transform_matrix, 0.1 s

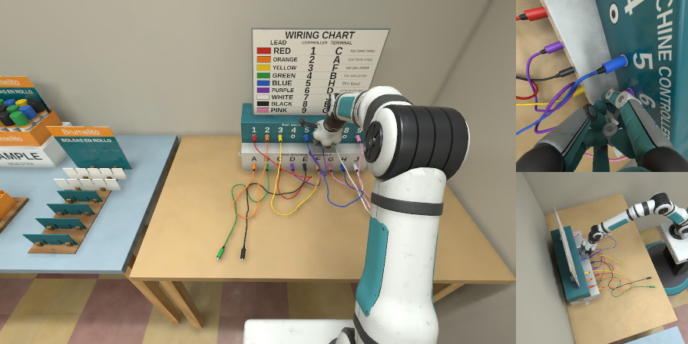R 758 -59 968, 41 0 -91, 27 -95 13, 16, tips 0 25 104, 12 -4 148, 9 9 148, 4 -10 125, 23 10 79. Base. Head 0 45. Camera 23 187 1557, 71 0 -71, 0 -100 0
matrix: 0.870 0.271 0.411 0.758 0.299 -0.954 -0.004 -0.059 0.391 0.126 -0.912 0.968; gripper: 0.016; thumb: 0.000 0.025 0.104; index: 0.012 -0.004 0.148; middle: 0.009 0.009 0.148; ring: 0.004 -0.010 0.125; little: 0.023 0.010 0.079
base: 0.000 0.000 0.000
head: 0.001 0.785

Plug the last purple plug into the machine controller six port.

matrix: 0.871 0.271 0.410 0.756 0.299 -0.954 -0.004 -0.059 0.390 0.126 -0.912 0.970; gripper: 0.020; thumb: 0.000 0.028 0.099; index: 0.004 0.000 0.144; middle: 0.002 0.004 0.144; ring: 0.012 -0.017 0.113; little: 0.021 0.007 0.092
